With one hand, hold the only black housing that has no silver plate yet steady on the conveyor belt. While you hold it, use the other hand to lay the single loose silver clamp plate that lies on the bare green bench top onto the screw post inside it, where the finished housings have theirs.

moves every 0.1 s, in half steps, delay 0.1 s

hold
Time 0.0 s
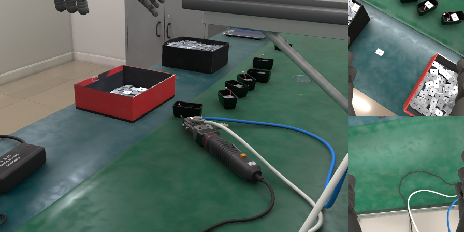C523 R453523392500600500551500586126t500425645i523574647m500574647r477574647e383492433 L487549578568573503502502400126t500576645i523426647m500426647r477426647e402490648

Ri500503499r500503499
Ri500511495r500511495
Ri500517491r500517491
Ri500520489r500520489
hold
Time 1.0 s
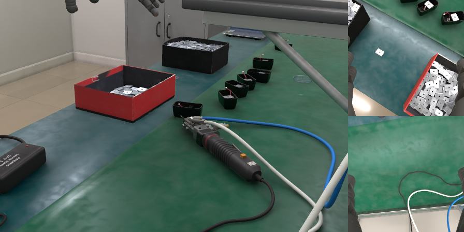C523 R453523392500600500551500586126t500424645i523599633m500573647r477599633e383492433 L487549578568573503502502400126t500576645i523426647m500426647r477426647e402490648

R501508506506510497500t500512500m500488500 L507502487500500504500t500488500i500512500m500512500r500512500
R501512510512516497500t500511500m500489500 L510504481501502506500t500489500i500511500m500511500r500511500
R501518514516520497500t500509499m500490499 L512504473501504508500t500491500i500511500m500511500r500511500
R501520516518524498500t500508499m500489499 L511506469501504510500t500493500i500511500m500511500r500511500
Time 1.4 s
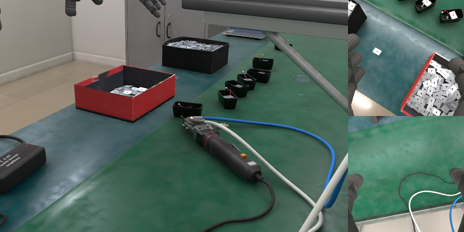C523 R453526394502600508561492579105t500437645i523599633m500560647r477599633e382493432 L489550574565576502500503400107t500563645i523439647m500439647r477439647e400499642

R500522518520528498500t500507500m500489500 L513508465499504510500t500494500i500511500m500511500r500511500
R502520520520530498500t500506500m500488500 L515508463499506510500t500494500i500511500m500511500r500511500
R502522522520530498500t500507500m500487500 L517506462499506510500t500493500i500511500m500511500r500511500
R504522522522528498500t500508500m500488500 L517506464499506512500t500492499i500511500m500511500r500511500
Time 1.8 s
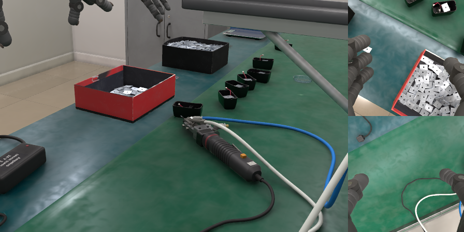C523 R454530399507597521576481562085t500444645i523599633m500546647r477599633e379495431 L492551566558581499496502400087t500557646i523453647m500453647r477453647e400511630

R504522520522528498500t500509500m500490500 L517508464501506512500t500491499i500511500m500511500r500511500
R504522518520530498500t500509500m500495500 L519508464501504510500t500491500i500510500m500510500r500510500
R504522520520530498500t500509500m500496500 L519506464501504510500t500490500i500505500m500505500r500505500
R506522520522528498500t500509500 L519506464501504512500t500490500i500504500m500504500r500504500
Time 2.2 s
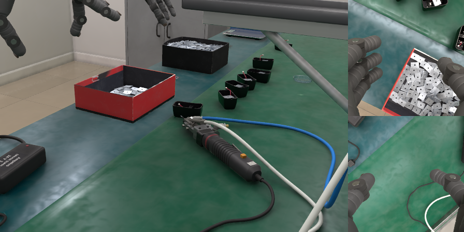C523 R455536403514593534588472539067t500453645i523599633m500537647r477599633e376498430 L496553558551586498492502400066t500548645i523464647m500464647r477464647e403520616

R504522520522528498500t500509500 L519508464501504512500t500490500
R504522520522528498500t500499500i500504497m500495500r500504497 L517508464501504512500t500495500i500501500m500501500r500501500
R506522520522528498500t500507499i500501499m500485497r500501499 L517506464501506512500t500495499i500505499m500505499r500505499
R506520518522528498500t500501500i500504497m500498500r500504497 L517506462501506512500t500496500i500501500m500501500r500501500
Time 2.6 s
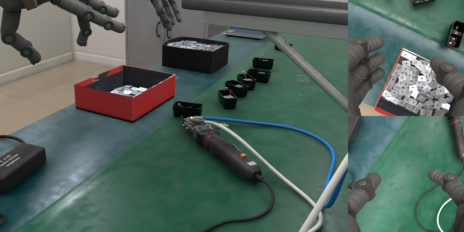C523 R456540408524586545593466515056t500458645i523600631m500532646r477600631e372502430 L500555550542590497488502401057t500540645i523466647m500466647r477466647e409524602

R504520518522530500500t500509499i500501499m500493499r500501499 L517506462501504512500t500495499i500503499m500503499r500503499
R506520518522530500500t500502500i500502498m500509501r500502498 L515506463503504514500t500489498i500504499m500504499r500504499
R506522518522528498500i500501499m500507501r500501499 L515504463503506514500t500498500i500499500m500499500r500499500
R503520516522528498500i500503497r500503497 L515504461501506512500
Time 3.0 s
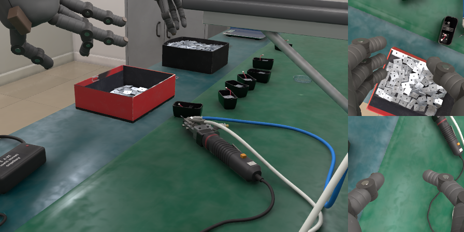C523 R458545412535577552593466488052t500463645i523600632m500533646r477600632e367506430 L503557541533594497484502401046t500532644i523469646m500469646r477469646e415525588

R504520518522528500500 L515504461501506510500
R504518518522526500500 L515502463503506512500
R506518518522526500500 L515502463501506512500
R506520518522528500500 L515502461501506512500t500501500
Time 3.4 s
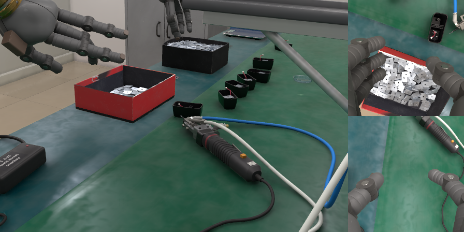C523 R459549416547568556588470463055t500463645i523601631m500536647r477601631e362511432 L506558533524597497479502402051t500535645i523467646m500467646r477467646e420524576

R506520520522528500500 L515502461501506510500
R506520518524528500500 L513502461501506510500
R506518518524528500500 L513504463503504512500
R506518518522528500500 L515502463503506512500
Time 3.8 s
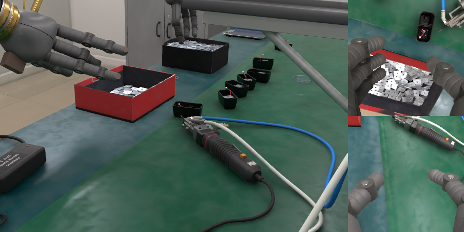C523 R461553420559559556578480440055t500462645i523601631m500536647r477601631e356517436 L509559524515599497475501403051t500535645i523466646m500466646r477466646e427520565

R506518520522528500500 L515502461501506512500
R506518518522526500500 L511502463503506512500
R503518516522526498500 L509500465503506512500
R501514514518522498500 L507498467503504510500
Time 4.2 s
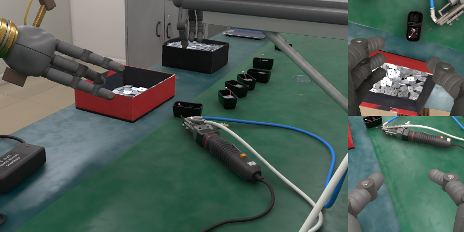C523 R463557423570549552563491423055t500462645i523601631m500536647r477601631e351522441 L512560516505600499470501405051t500535645i523466646m500466646r477466646e433513555

R501510512514518501500 L506498473501504508500
R501508508512514499500 L502498480501504506500
R501508506510512499500 L501498486500502504500
R500502504506508499500 L501498492500502502500
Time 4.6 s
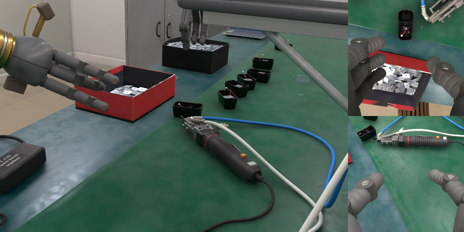C523 R463560425576544548554499416055t500462645i523601631m500536647r477601631e348524444 L513559511500600500468500405051t500535645i523466646m500466646r477466646e436509550

hold
hold
hold
R500504500 L498504500
R500516500e502514498 L498516500e500516498
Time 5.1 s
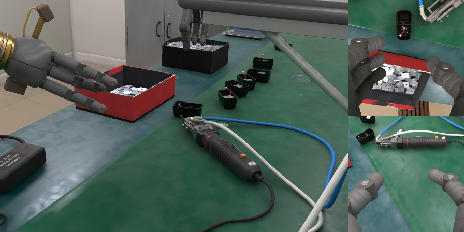C523 R463560425576544547553500415055t500462645i523600631m500536647r477601631e347524445 L513559510500600500467500406051t500535645i523466646m500466646r477466646e437508550

R500530500e500532500 L500530500e500532498
R500542500e500542500 L500542500e500540498
R500550500e502540500 L500550500e500540498
R500546500e502538500 L500546500e500540498
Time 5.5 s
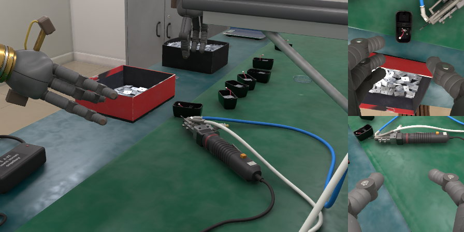C523 R463568425576544547553500415055t500462645i523600631m500536647r477601631e348532445 L513567510500600500467500405051t500535645i523466646m500466646r477466646e437516550

R498540500e500540500 L500538500e500540498
R498536500e500540500 L500534500e500540500
R498538500e500540500 L498538500e500540500
R500538500e500540500 L500538500e500540500
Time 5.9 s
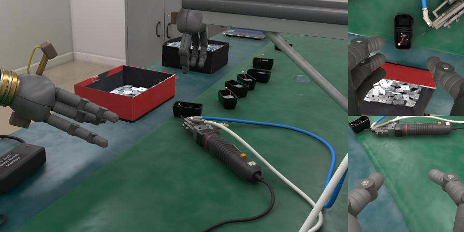C523 R463577425576544547553500415055t500462645i523601631m500536647r477601631e348541445 L513577510500600500467500405051t500535645i523466646m500466646r477466646e436525550

R500540500e500540500 L500538500e500540498
R500536502e500540500 L500536500e500540500
R500530502e500540500 L500532500e500538500
R498520500e498534500 L498520500e502532500
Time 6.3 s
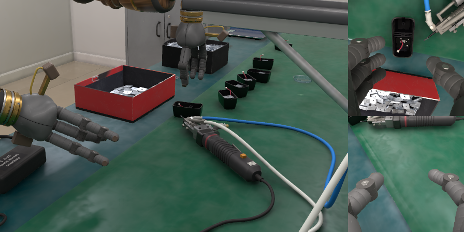C523 R463585425576544547553500415055t500462645i523600631m500536647r477601631e347550445 L513585510500600500467500405051t500535645i523466646m500466646r477466646e437534550

Re500516498
hold
hold
hold
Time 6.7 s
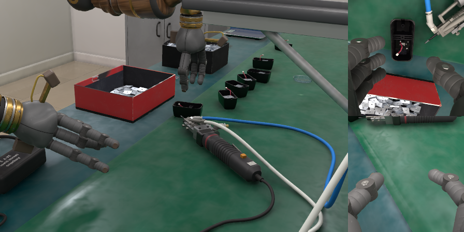C523 R463587425576544547553500415055t500462645i523600631m500536647r477601631e347552445 L512587510500600500467500405051t500535645i523466646m500466646r477466646e437536550

hold
L498516504500498500500t500498500i500501500m500501500r500501500
L497532508t500495500i500502500m500502500r500502500
L495544510500498500500t500498500i500501500m500501500r500501500
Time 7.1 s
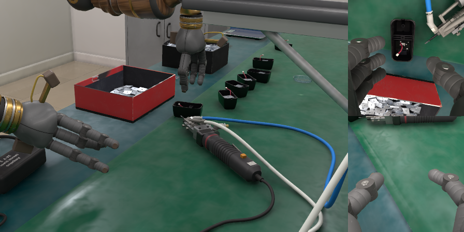C523 R463587425576544547553500415055t500462645i523600631m500536647r477601631e347552445 L512589511500600500468500405051t500535645i523467646m500467646r477467646e436537550

L493548509500496500500t500495499i500503500m500503500r500503500
L495544507t500501500i500501500m500501500r500501500
L498536502
L500528500i500499500m500499500r500499500
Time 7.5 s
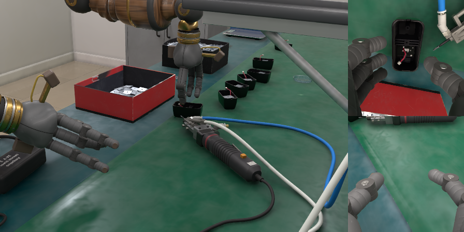C523 R463587425576544547553500415055t500462645i523600631m500536647r477601631e347552445 L511599512500600500470500405046t500532645i523469647m500469647r477469647e435538551

L500522500
L500516500
L498512500
L500506500
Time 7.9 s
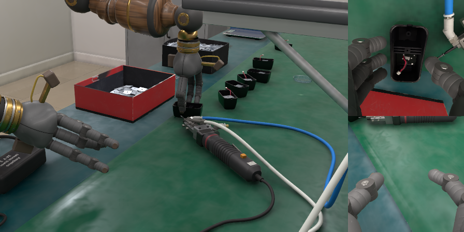C523 R463587425576544547553500415055t500462645i523600631m500536647r477601631e347552445 L511604512500600500470500405048t500533645i523468647m500468647r477468647e435538551

hold
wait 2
Lt500495500i500505500m500505500r500505500
hold
Li500505500m500505500r500505500
